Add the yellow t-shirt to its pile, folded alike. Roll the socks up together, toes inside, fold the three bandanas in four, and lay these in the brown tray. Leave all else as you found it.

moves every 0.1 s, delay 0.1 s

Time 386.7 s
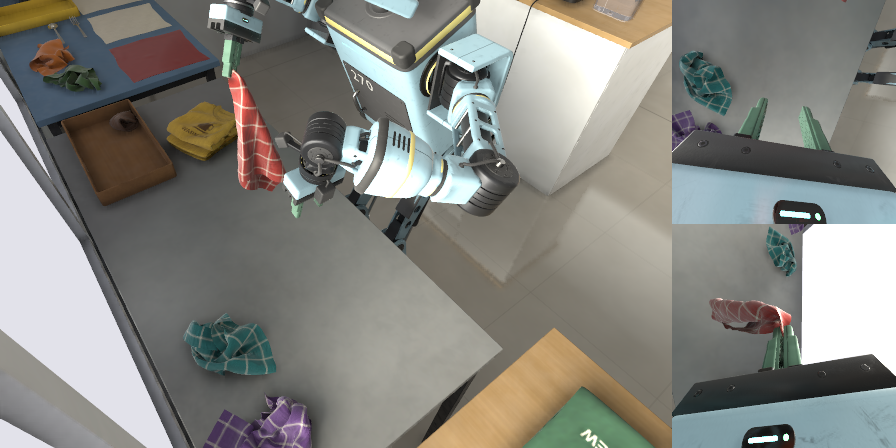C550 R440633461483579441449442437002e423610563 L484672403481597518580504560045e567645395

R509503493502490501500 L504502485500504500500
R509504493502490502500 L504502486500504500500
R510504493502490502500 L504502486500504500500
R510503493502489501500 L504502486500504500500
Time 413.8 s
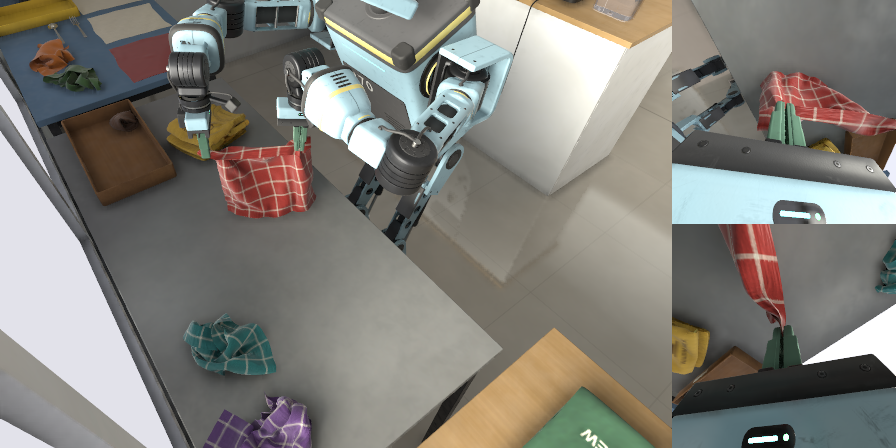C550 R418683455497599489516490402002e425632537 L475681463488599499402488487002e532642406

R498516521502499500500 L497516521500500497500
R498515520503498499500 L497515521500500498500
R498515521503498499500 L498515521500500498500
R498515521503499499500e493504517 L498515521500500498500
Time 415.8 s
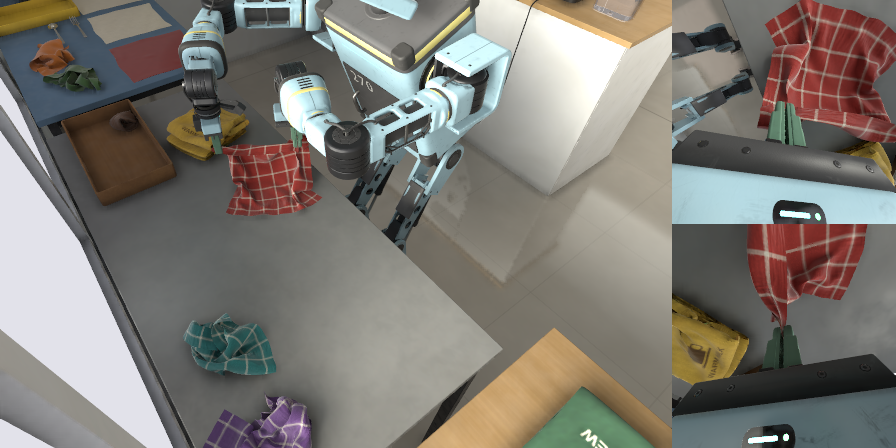C550 R413711492501600500525499403002e413644568 L470709500500600500401500487002e505656430

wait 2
R500499497 L501499498
R501497495500499500500 L501498495
R502495490501498501500e502494489 L502495490
R502493486501498501500e503492485 L503493485
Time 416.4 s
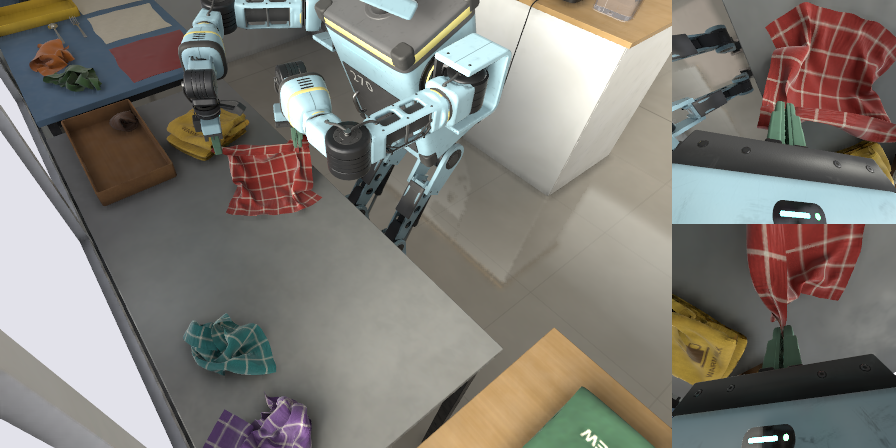C550 R413710491501600500525500403002e413644567 L470708498500600500401500487002e505656430

R503492481500497500500 L503493481
R503493478500497500500 L504494478
R504494476500497500500 L505494476
R504495476500497501500 L505496475
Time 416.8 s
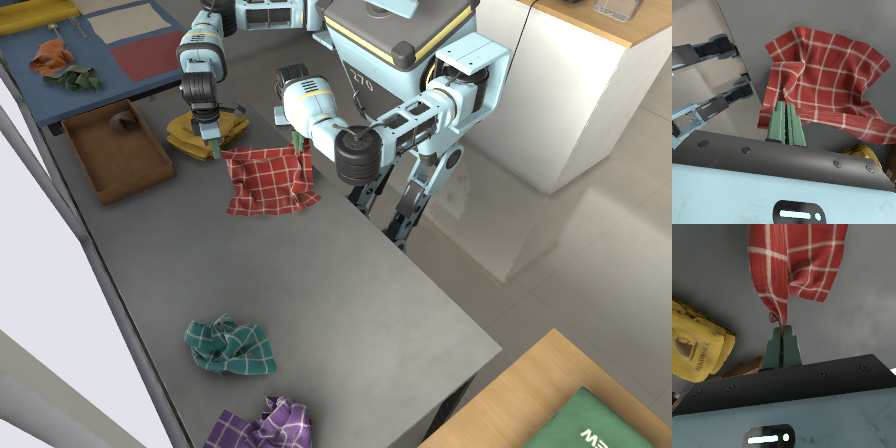C550 R415707482500600500529500404002e415642559 L472705490500600500401500487002e510654424

R504497477500496501500 L505498476
R504499478500496501500 L504500477
R504503478500495500500 L504503477
R504507479500495500500 L504506478500501500500
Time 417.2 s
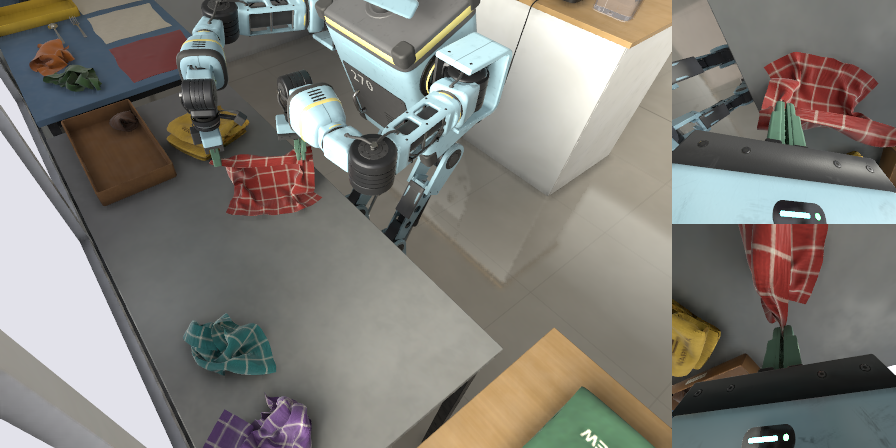C550 R417706472499600501535501406002e418642549 L474704479500600500401500487002e517653416

R504510479500494500500 L505510478
R504513480499494500500e508505480 L505513478500501500500
R504515480499494500500 L504516478500501500500
R504517481500494500500 L504518479500501500500
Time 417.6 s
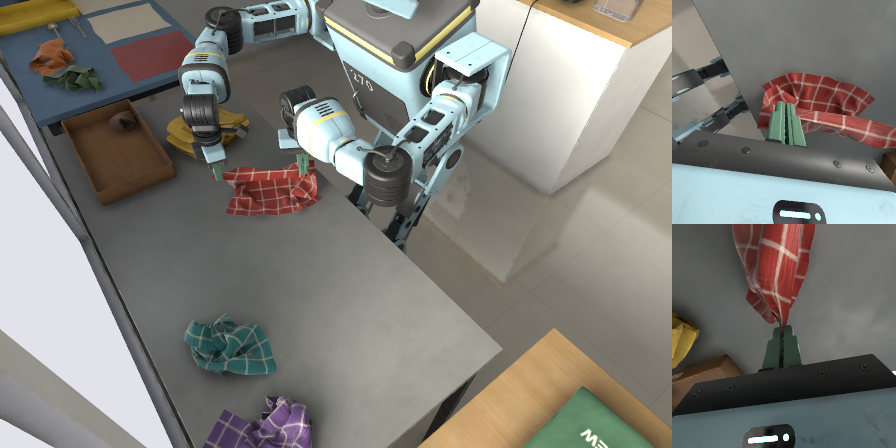C550 R419711463500600500543500410002e422645540 L476709470500600500401500489002e525656411

R504518482500495500500 L504519480500501500500
R503519483500495500500 L504519480500501500500
R503518484500494500500 L504518481500501500500
R503518484500493500500 L504518482e513504493
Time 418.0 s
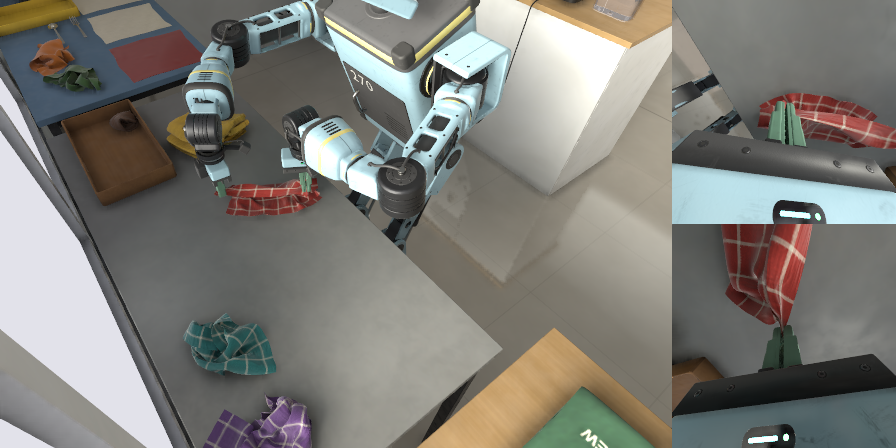C550 R420719456500600501550501413002e426650532 L478717461500600501400500490002e532660406

R503518484500492501500 L503518483499501500500
R503519485500492501500 L502519484
R503520486499493500500 L502521484
R503521486499493500500 L502522485
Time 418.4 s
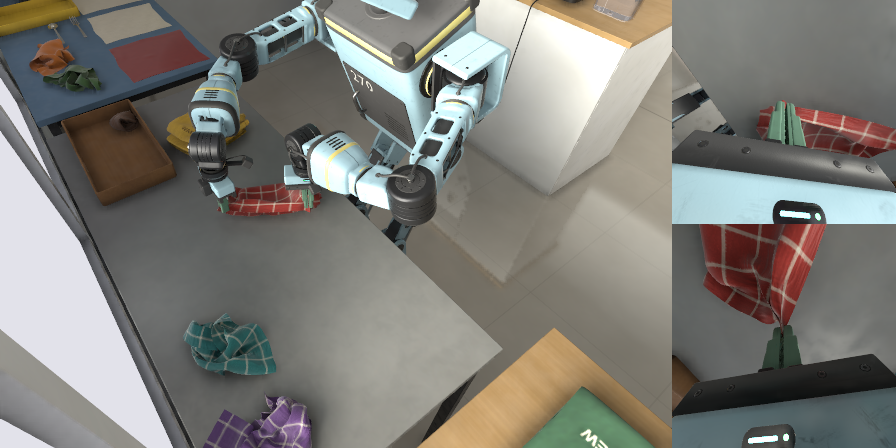C550 R422727449499600501560501420002e433655524 L479725454500600500400500491002e537662404

R503521486500492500500 L502521486500501500500
R502520487500493500500 L502520488
R502518490500495500500 L502518490
R501514493500496500500 L501515493
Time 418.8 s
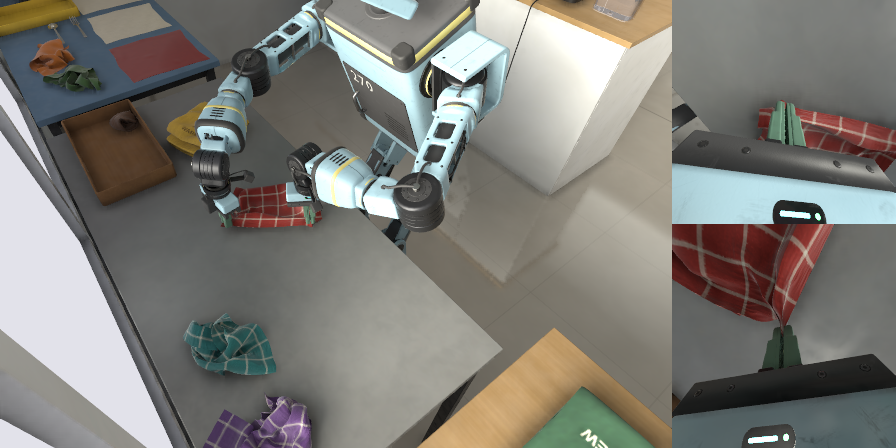C550 R423736444500600500568500426002e441662517 L480735448500600500400500492002e542667403

R500509495500497500500 L500510495
R500506497 L500506497
R501503498
hold
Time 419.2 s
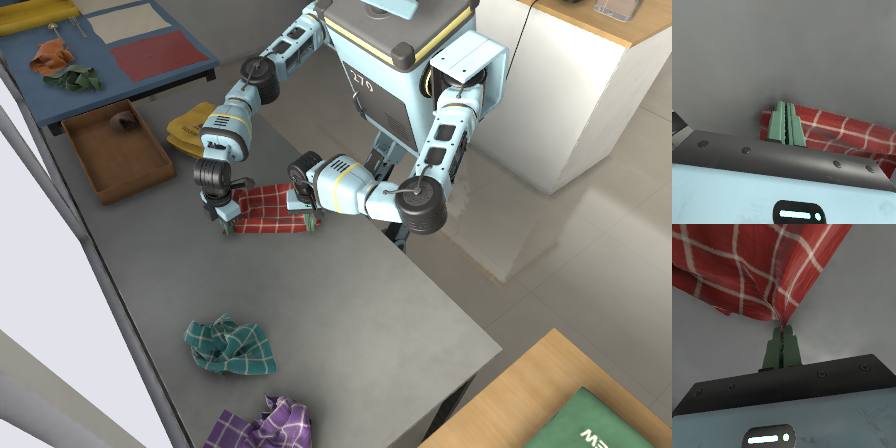C550 R423740442500600501570501429002e447665513 L481738446500600500400500492002e543669403

hold
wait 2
L500501500
R499501500 L500502500
R499502500 L500503500
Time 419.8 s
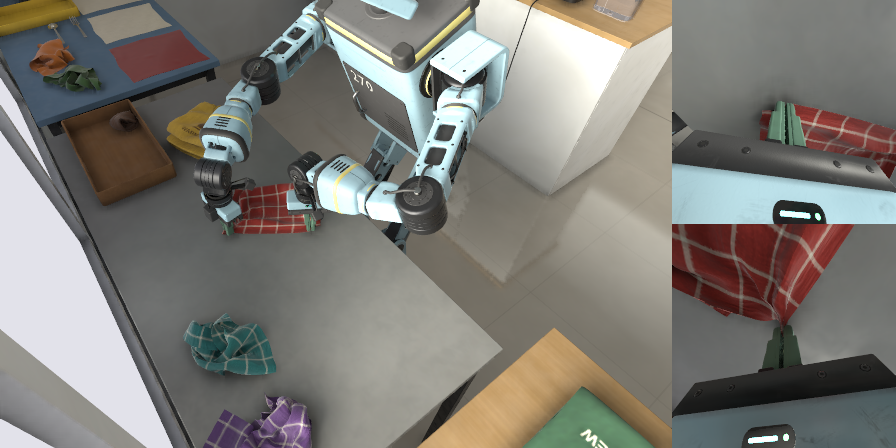C550 R423740442500600501570501429002e447665512 L481739446500600500400500492002e543669403

R500502500500499500520 L500504500500500500517
L501503500
R500501500500500500500 L502502500
L505501500
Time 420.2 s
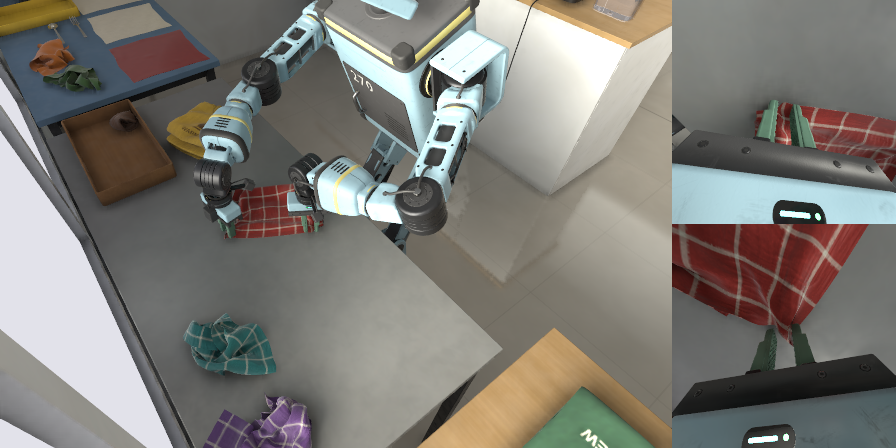C550 R423741442500600501570501429022e448666512 L481740446500600500400500492019e543670403

R501501500500500500522 L507500501500500500518
R501500500 L507500500e504497497
L506501500e503497498
L505500500
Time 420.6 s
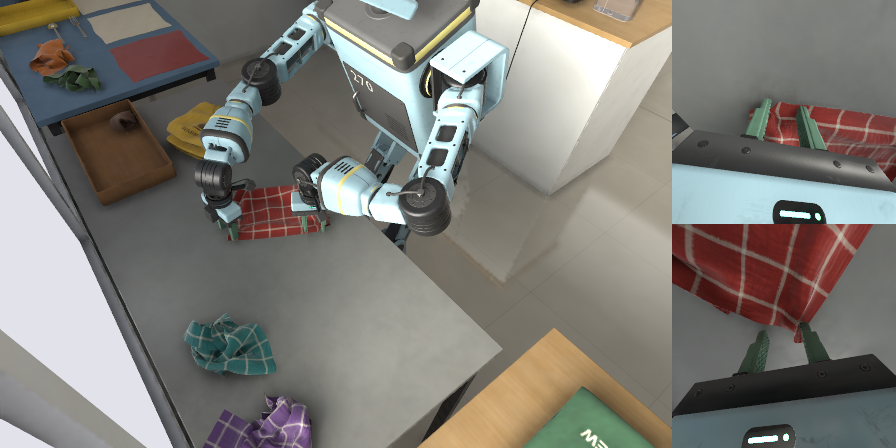C550 R423741442500600501570501429044e448666512 L483740446500600500400500492037e545669402

R500499500 L504500501
L503501500
L502500500
hold
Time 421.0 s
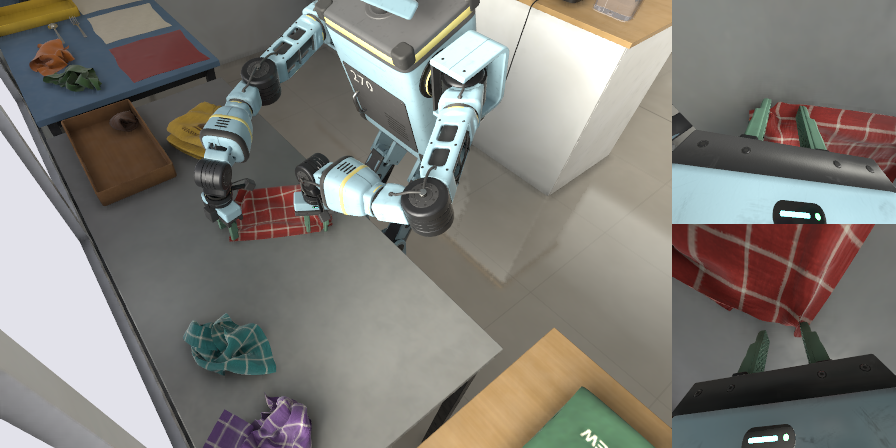C550 R423741442500600501570501429044e448666512 L485740447499600500400500492037e546669402

hold
hold
R500498500 L500499500
R500496500 L500496500
R500492500 L499492499
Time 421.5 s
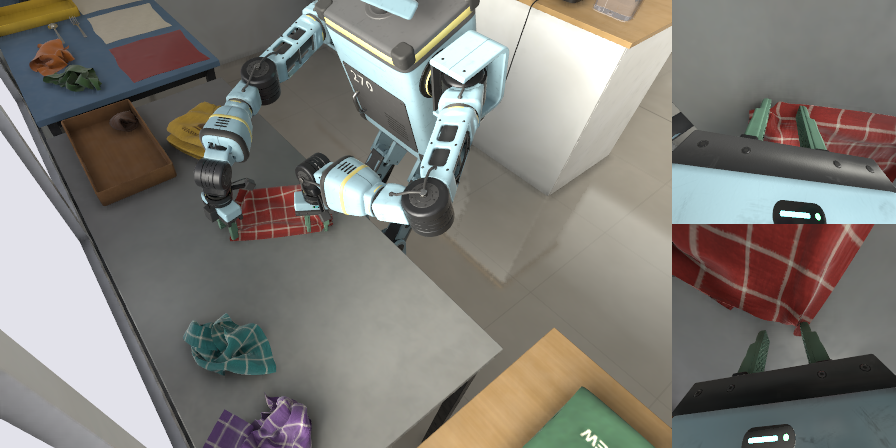C550 R423740442500600501570501429044e447666512 L485740447500600500400500492037e546669402

R500488500500501500494 L499489499500500500495
R500486500500502500500 L500487500500501500500
R500486500500504500500 L500486500500503500500
R500487500500508500494e494489503 L500487500500507500500
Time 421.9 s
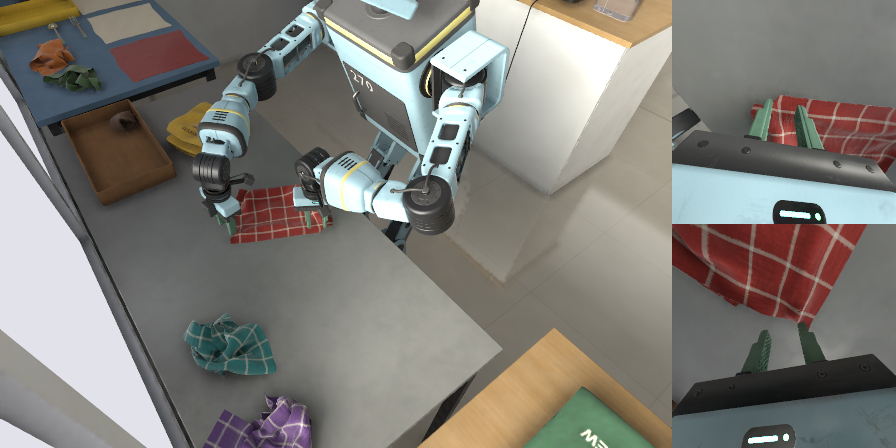C550 R423735442500600500569501427038e445663514 L485735447500600500400500493032e546667401

R500488501499512500500e492489503 L500488500500510500500
R500490502500514500500 L500489502500511499500
R500490501500514500500 L500488502500512500500
R500493502500513500500 L500490502500512500500
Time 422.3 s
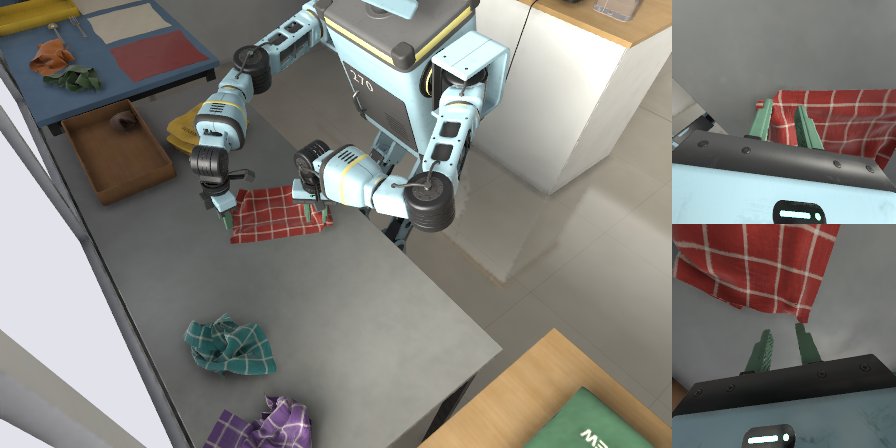C550 R423730442500600500555500416032e442659515 L485729447500600500400500508032e546664401

R500492502499513500500 L501491502500511500500
R499494502500514500500 L501493503500511499500
R499495502500513500500 L500494503500511499500
R500497502500511500500 L500496503501509500500e497494500
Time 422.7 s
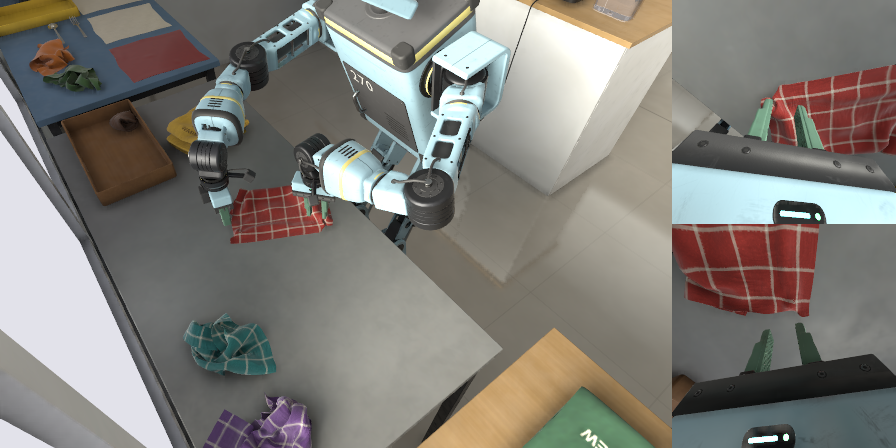C550 R423727443500600500537500407032e440657517 L485726448500600500403500525032e546662400

R500498503500509500500 L501498503501507500500
R500500502500506500500 L501499502500505500500
R500499501500503500500 L500499501500503500500
R500500500
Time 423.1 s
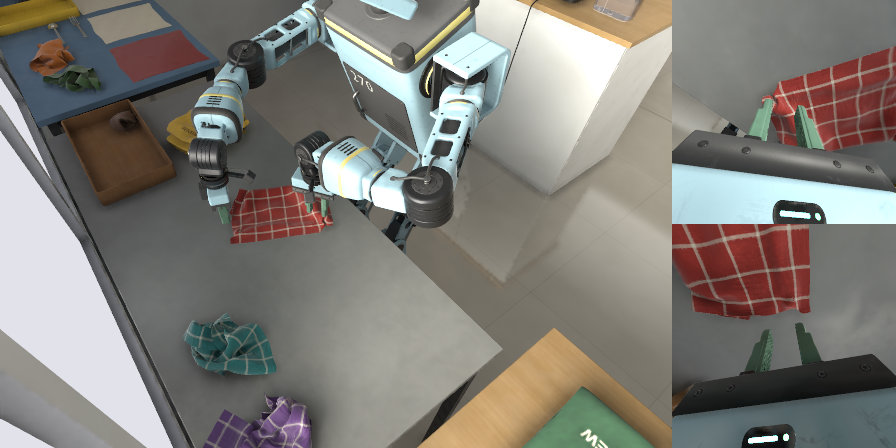C550 R423726444500600500526500403032e439657518 L486725449500600500406500534032e545660400

hold
hold
hold
R501500500500500500497 L501500501500502500506
R502500499 L503500501500504500500
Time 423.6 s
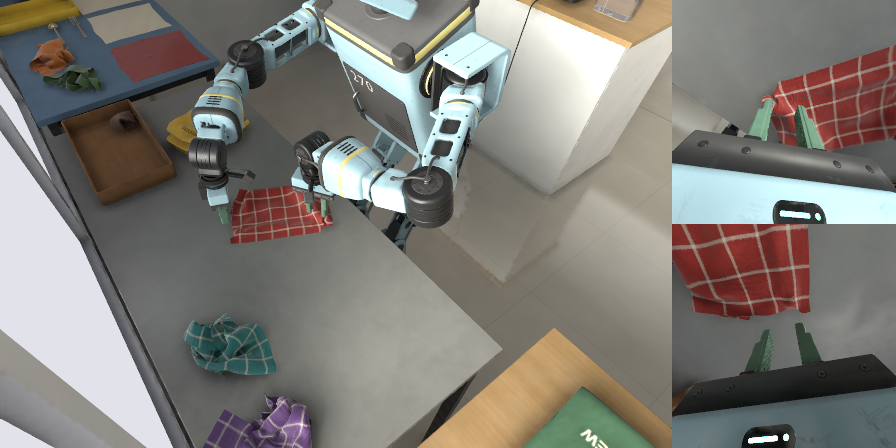C550 R423726444500600500525500403032e439657518 L485725449500600501406500535032e545660400

R503501498500501500500 L504500502500507500500
R505501497 L506501503500510500500
R506501496500501500500 L507502504500513500500
R507502496 L508502504500515500500
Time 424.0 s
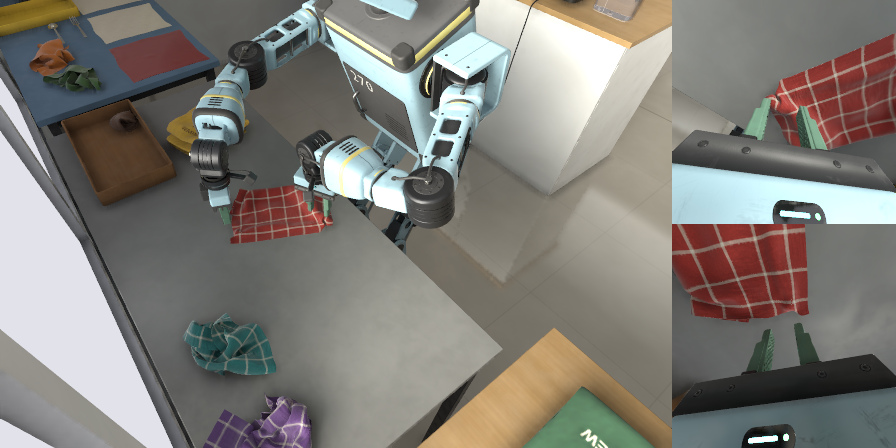C550 R424726443500600500524500403029e439657517 L487725450500600500410500544038e545660400

R507503496500501500500 L508503504500517500500
R506504496 L508504504500518500500
R506505496499501500500 L507504504500518500500
R505505496499502500500 L506505503500518500500
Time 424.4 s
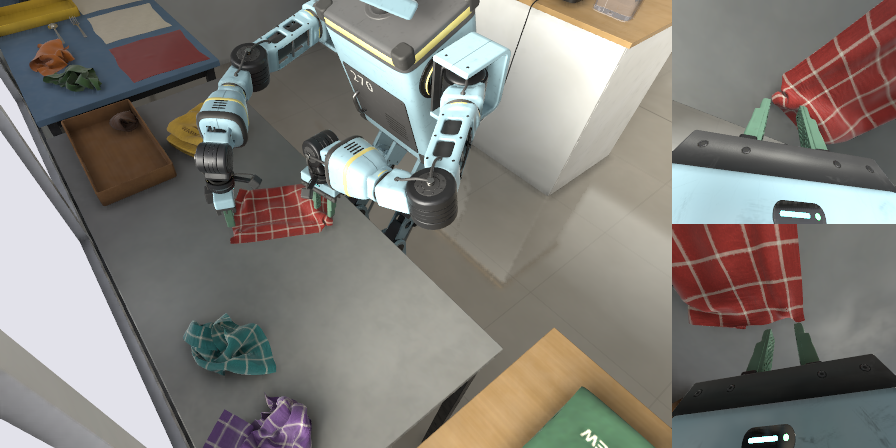C550 R427728441500600500523500403029e441658516 L491726452500600500424500565038e547661400

R504505497 L505506503500518500500e500498500
R503506498500501500500 L504506502500518500500e500497500
R502507499500501500500 L503506501500518500500
R502507499500501500500 L502507500500517500500
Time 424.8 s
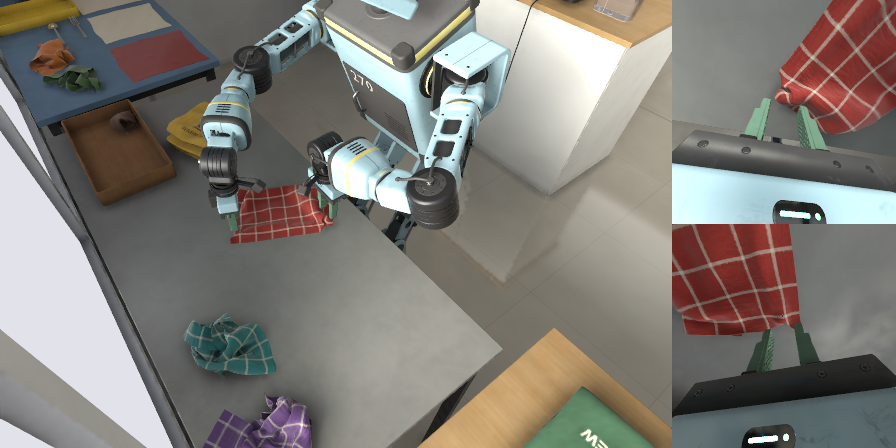C550 R429730440500600499521499402029e443659515 L493729453500600500444500583038e547660400

R501508499 L501507500501517500500
R500508499 L501508500501516500500
R500508500 L500508500501514500500
R500507500 L500507500501511500500
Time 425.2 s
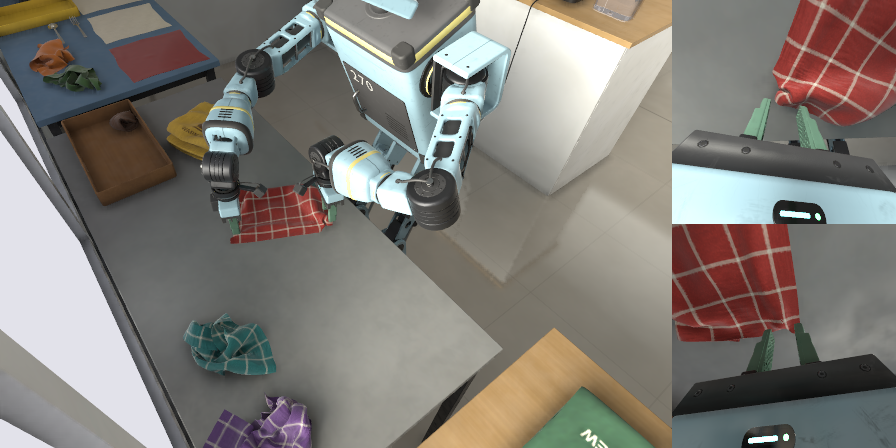C550 R430733440500600499520500402029e444661514 L494732453500600501468499595038e547661400

R499506500 L500506500501508500500
L500504500501505500500
R500501500
hold
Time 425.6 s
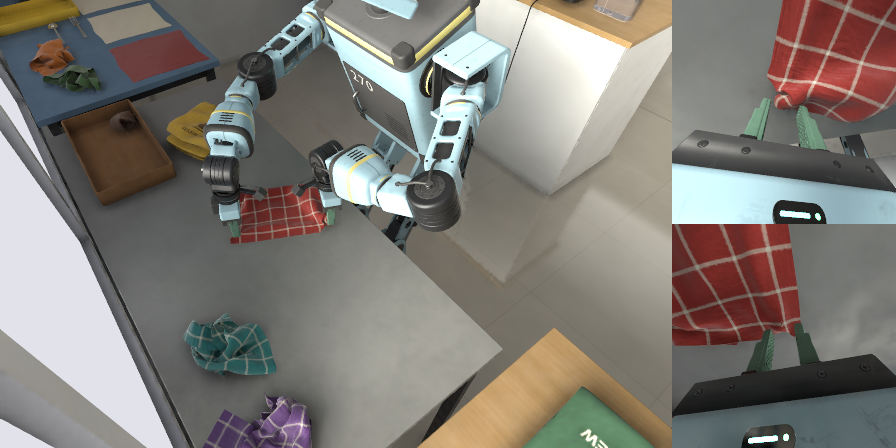C550 R430736440500600499520500402029e445663513 L493734453500600502480498598038e548662400

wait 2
R499501501 L501501500
R498502501501501499500 L502502500500500501500
R497502502 L502503500
R498503501 L501503500
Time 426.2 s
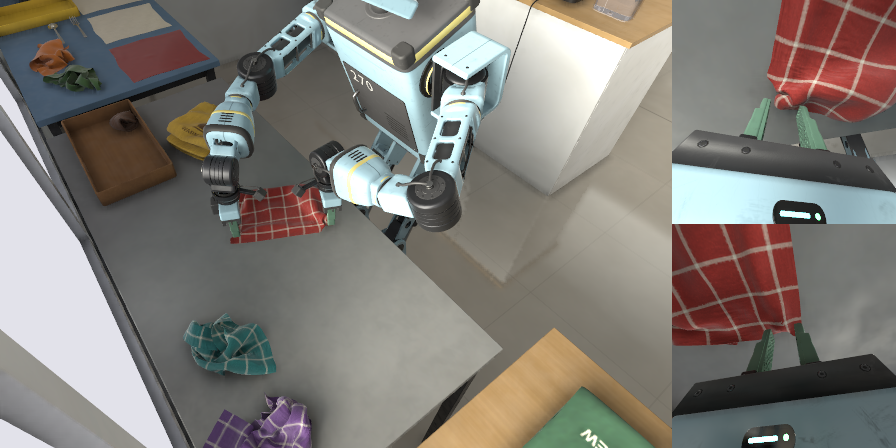C550 R429736440500600500519500402029e446663513 L494735453499600502480498598038e548662400

R498505501 L500505500
R500507500 L500506500
R500507500 L500507500
R500506500 L500506500
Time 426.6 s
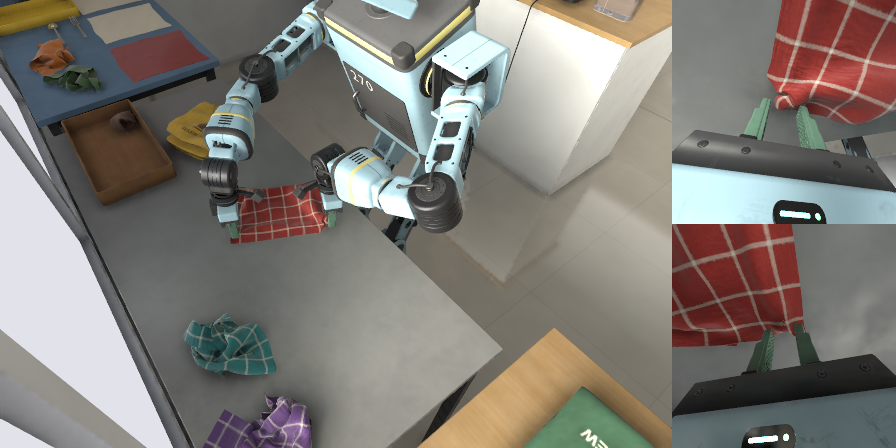C550 R428738441501600500519500402029e446664513 L494737453499600502480498598038e549664400

R500505500 L500506500
R500504500 L500504500
R500503500 L500502500
L500501500
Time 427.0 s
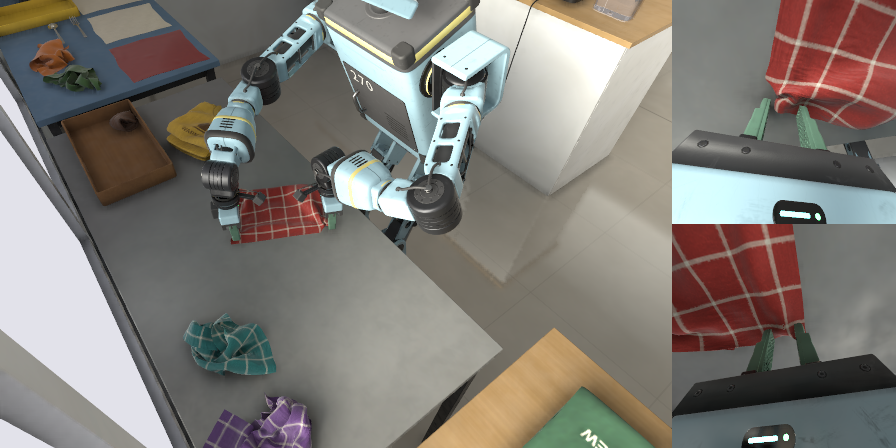C550 R429741441501600500519500402029e448666512 L494739453499600502480498598038e549665400

hold
hold
hold
R500501500
R500502500 L500502500
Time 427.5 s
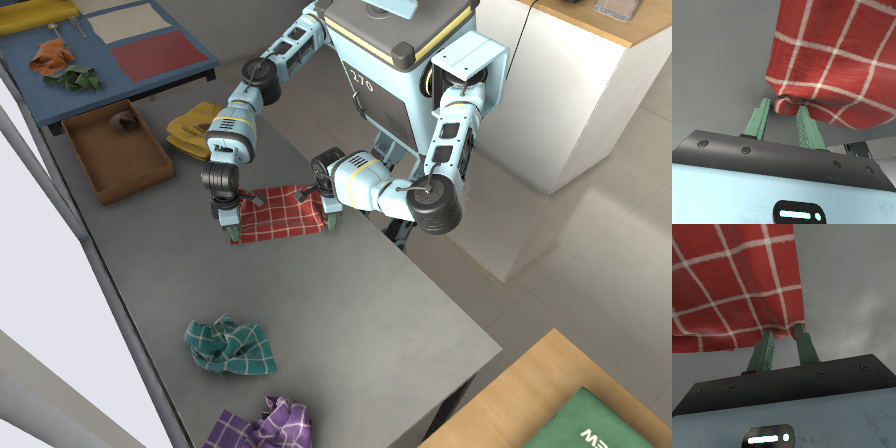C550 R429741441501600500519500402029e448666512 L494739453499600502480498598038e549665400

R500503500 L500503500
R500503499 L500503500
R500503499 L500503500
R500503500 L500503500
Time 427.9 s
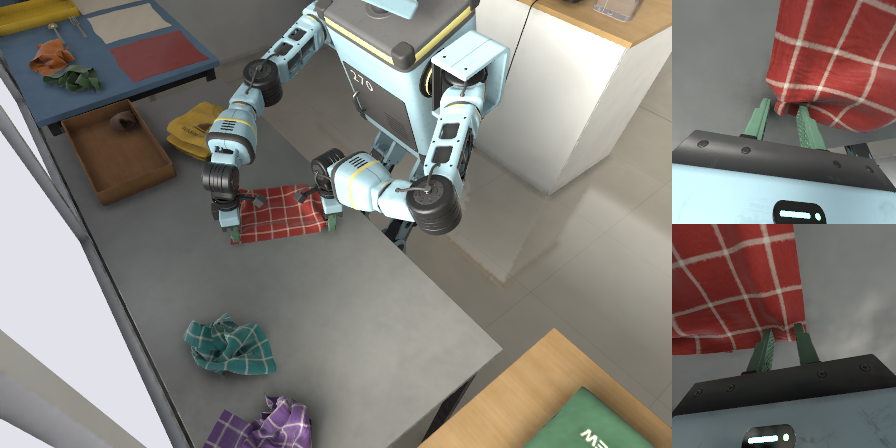C550 R429742440501600500519500402029e449667512 L494740453499600502480498598038e549666400

R500504500
hold
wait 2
R500503500500500500497 L500503500500500500497
hold
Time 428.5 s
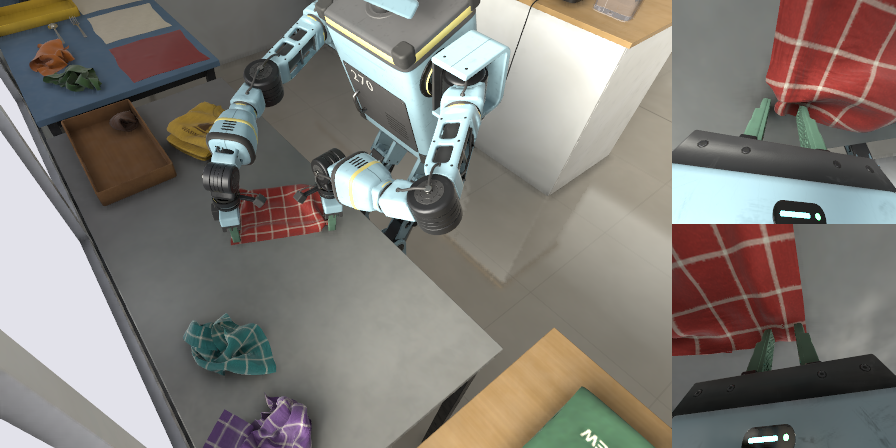C550 R429742440500600500519500402029e449667512 L494740453499600503480497598037e549666400

hold
R500502501 L500502499
hold
hold
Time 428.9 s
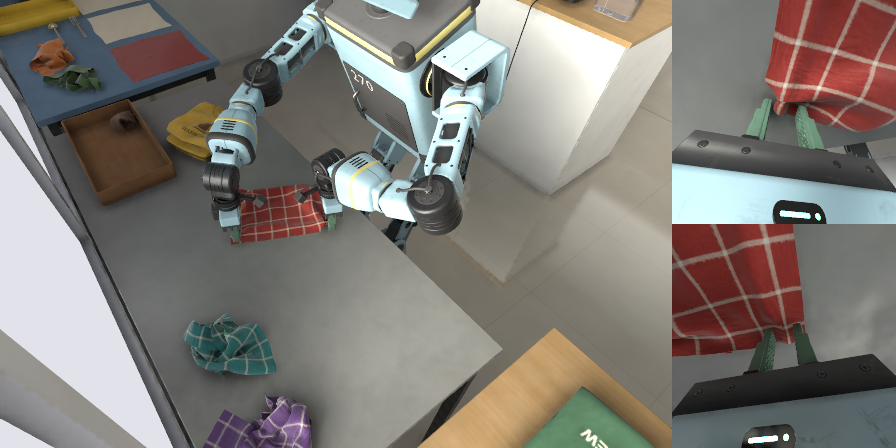C550 R429742440500600500519500402026e448667512 L494740453499600503480497598035e549666400

L501502499500500500497
R499503500
hold
L500503500499500499500
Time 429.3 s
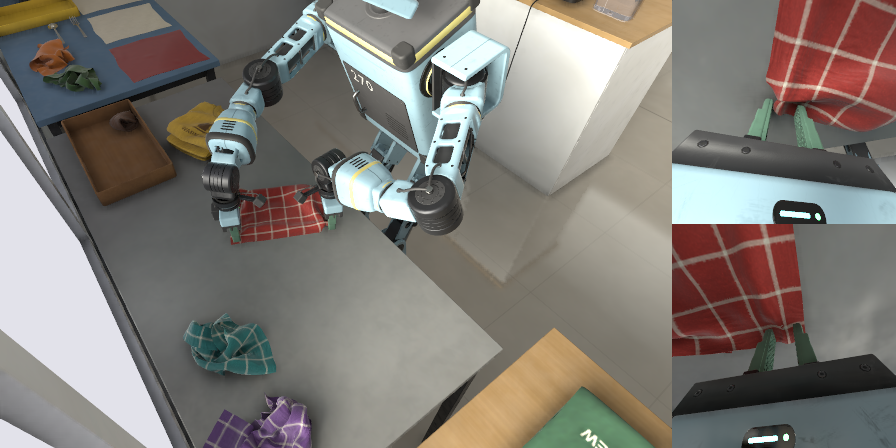C550 R429742440501600500519500402026e449667512 L494740453498600503480497598032e549666400

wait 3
L500502500
hold
R500502500
hold
hold
